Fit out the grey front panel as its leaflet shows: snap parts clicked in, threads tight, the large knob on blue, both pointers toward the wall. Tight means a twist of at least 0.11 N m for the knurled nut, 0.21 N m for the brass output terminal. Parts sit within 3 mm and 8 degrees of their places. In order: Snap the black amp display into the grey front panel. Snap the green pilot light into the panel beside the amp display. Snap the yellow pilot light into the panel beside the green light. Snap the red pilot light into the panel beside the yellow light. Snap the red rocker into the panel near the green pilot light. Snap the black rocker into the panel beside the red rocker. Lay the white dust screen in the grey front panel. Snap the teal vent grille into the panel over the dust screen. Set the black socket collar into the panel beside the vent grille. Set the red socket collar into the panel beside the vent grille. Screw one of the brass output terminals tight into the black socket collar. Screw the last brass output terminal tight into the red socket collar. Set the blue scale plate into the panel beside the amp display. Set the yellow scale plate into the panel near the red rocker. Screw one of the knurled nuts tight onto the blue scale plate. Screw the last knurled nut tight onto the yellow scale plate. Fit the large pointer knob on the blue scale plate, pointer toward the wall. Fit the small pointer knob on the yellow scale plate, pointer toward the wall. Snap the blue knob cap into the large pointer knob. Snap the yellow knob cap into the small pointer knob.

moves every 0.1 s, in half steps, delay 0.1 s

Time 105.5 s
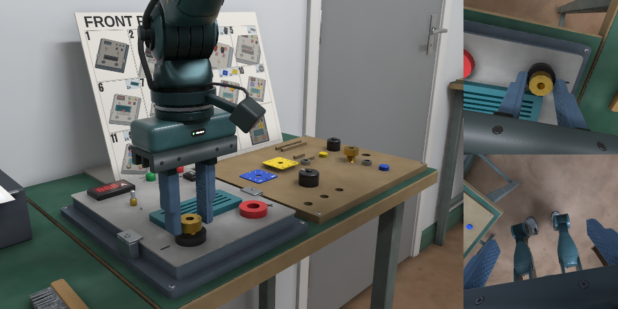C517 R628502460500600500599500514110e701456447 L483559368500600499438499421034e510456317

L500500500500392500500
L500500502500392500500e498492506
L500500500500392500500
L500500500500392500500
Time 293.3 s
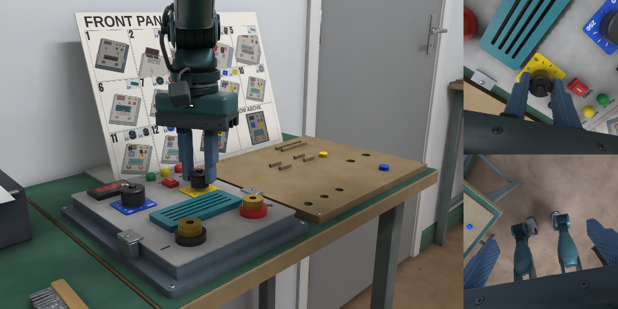C517 R628502460500600500599500514110e701456447 L483559405501600499408501539027e495469340

hold
L500508500
L500516500
L500520500
L500526500
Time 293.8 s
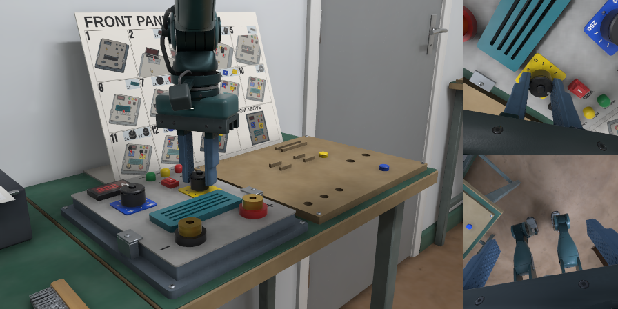C517 R629502460500600500599500514110e701456447 L483560405500600500408500539027e495469340

L498526500
L498524500
L498516500
L498506500
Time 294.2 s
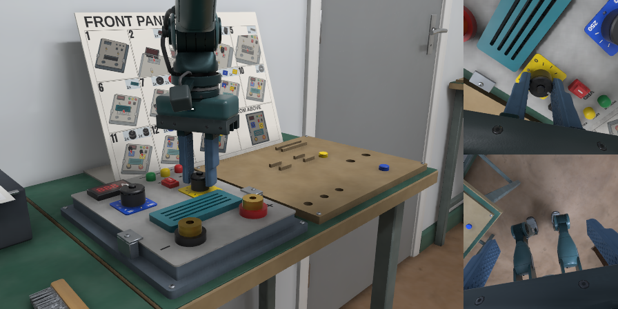C517 R629503460500600500599500514110e701456447 L483560405500600500408500539027e495469340

L498500500
L498494500
hold
hold
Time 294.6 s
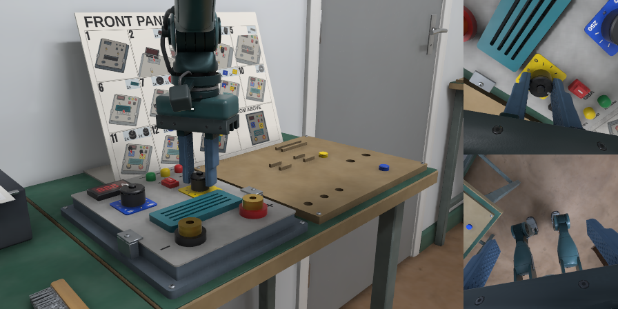C517 R628502460500600500599500514110e701456447 L483560405500600500408501539027e495469340

hold
L498494500498498500510
hold
L498494500500500500500
hold
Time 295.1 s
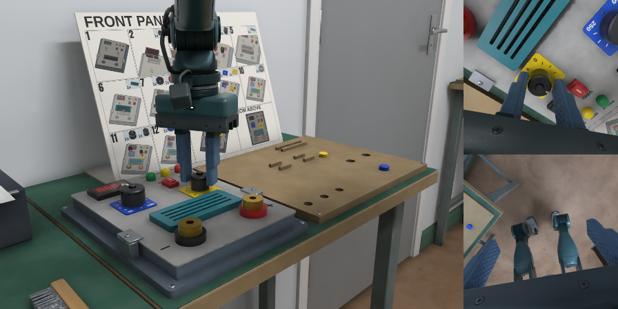C517 R628502460500600500599500514110e701456447 L483559405500600499407500538037e495469340

hold
L502500500
hold
hold
hold
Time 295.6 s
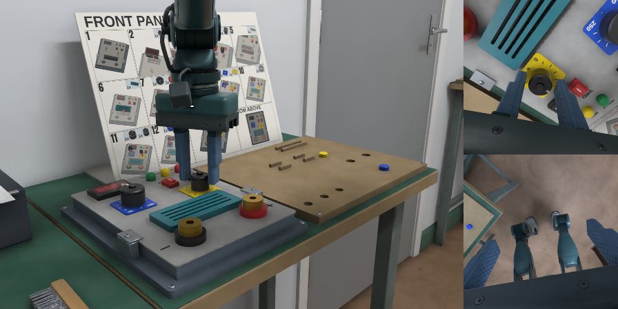C517 R628502460500600500599500514110e701456447 L483559405500600499408501538037e495469340

L500484500
L504468502500500500494
L525468510
L550476520
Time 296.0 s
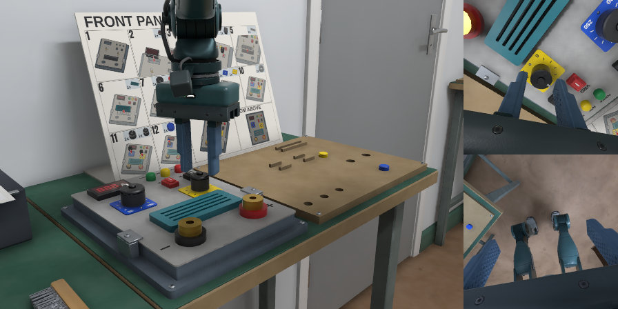C517 R628502460500600500599500514110e701456447 L485554406500600499408500538031e496467339

L573486533500498500500
L587492540500496500500
L593496539
L595500539500498500500
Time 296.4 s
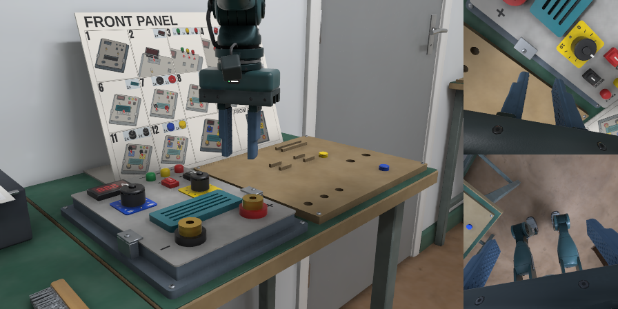C517 R628502460500600500599500514110e701456447 L504551414500600499407500537031e493472343

L595504541500498500500
L595506541500498498500
L595508541500496498500
L595508541
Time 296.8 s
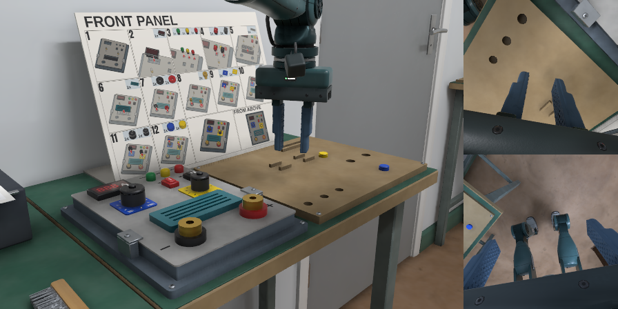C517 R628502460500600500599500514110e701456447 L525552423500600499406500534031e491488356

L596510543500498500500e511582589
L593512541500498500500
L593514541500498500500
L593520539500498500500
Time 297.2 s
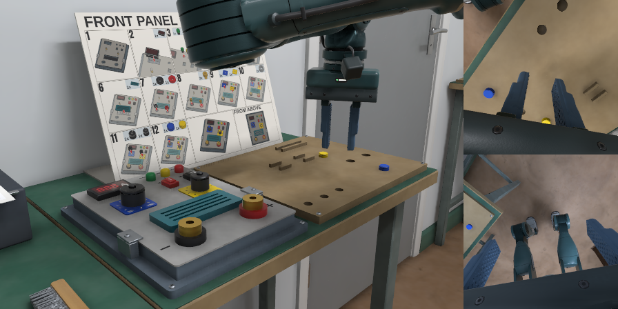C517 R628502460501600500599499514110e701456447 L546555432500600499406500533031e495506377

L587522538500498500500
L579526534500498500500
L558528526
L535526513
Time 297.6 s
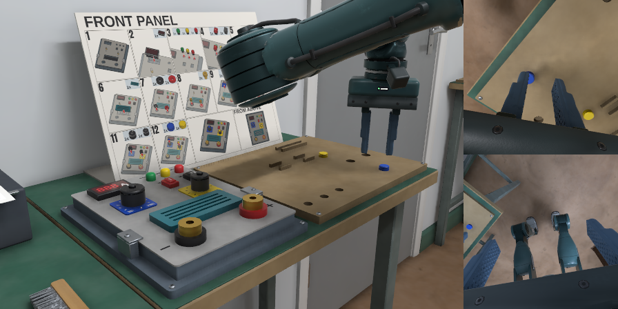C517 R628502460500600500599500514110e701456447 L563560439499600499405500532031e505517392

L514516505
hold
hold
hold
L500508500
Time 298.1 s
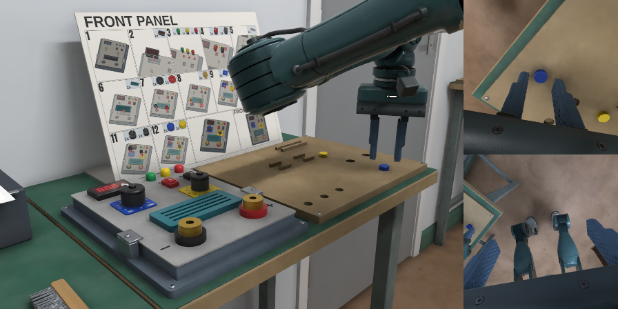C517 R628502460500600500599500514110e701456447 L565562440500600499405500532031e507518393

L500518500500498498500
L500520500
L500516498500500500500
L500510500
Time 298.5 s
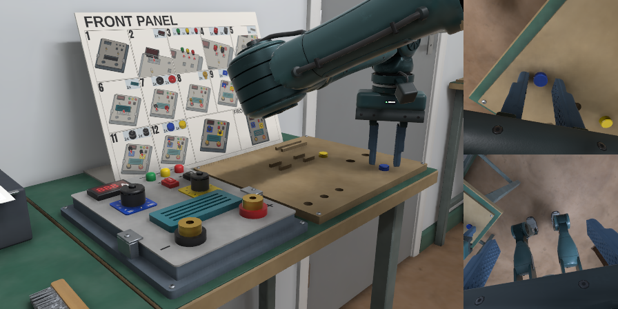C517 R628502460500600500599500514110e701456447 L565566439500600499405501531031e507519392

hold
L500502500
L500500500500500500470
L500500500
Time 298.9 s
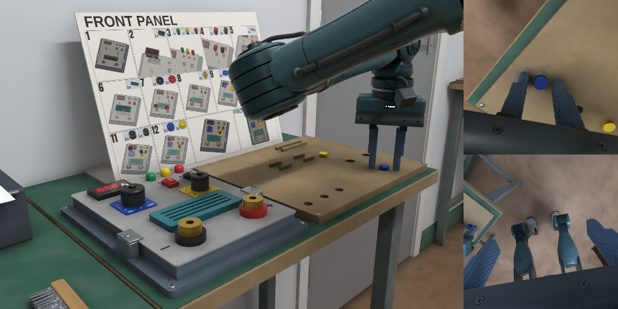C517 R628502460500600500599500514110e701456447 L565567439500600499405501531031e507520392

hold
hold
hold
hold
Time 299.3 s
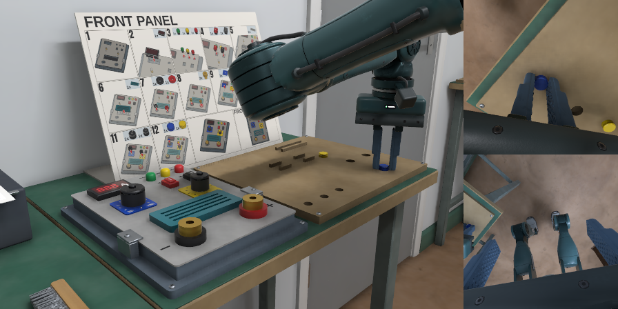C517 R628502460500600500599500514110e701456447 L565567439500600499405501531017e507520392

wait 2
L485482493
L465464485
L440460472
L419464462
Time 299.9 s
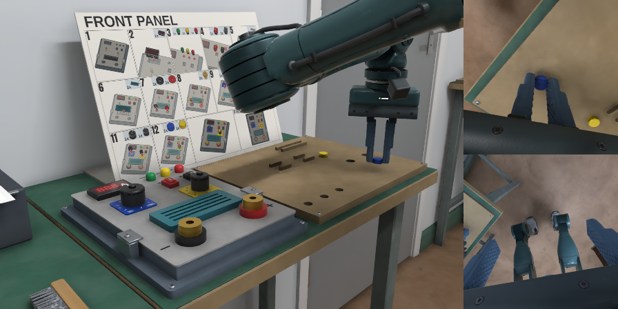C517 R628502460500600500599500514110e701456447 L557561436500600500405500531017e501514386

L406470455
L404476455
L404480457
L404484455
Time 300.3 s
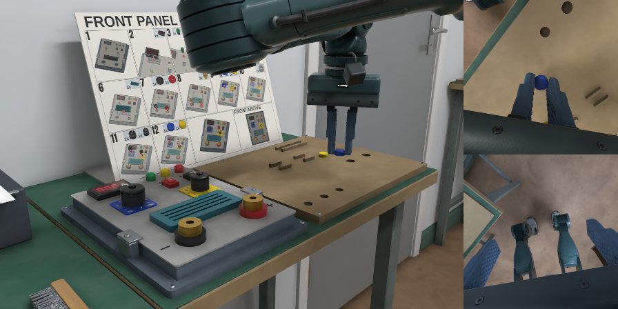C517 R628502460500600500599500514110e701456447 L536555427501600499405501531017e492498366

L404486455
L402486455
L402486457
L402488455
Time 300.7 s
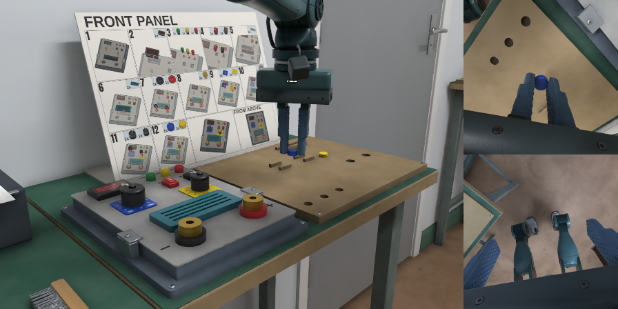C517 R628502460500600500599500514110e701456447 L514552417501600499405501531017e492478348

L402490455e520436446
L402492455e519456456
L400494455
L400496455
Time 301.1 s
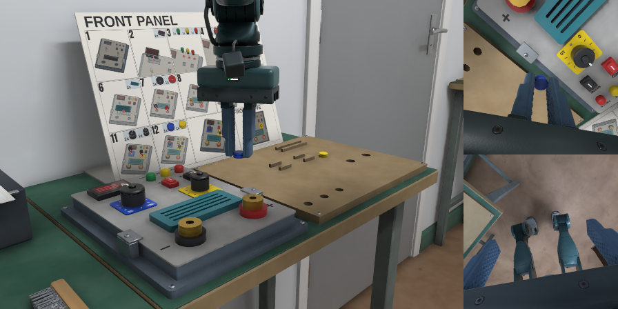C517 R628502460500600500599500514110e701456447 L492550407501600499405501531017e496466338

L402498455
L402500455
L406502457
L415508460
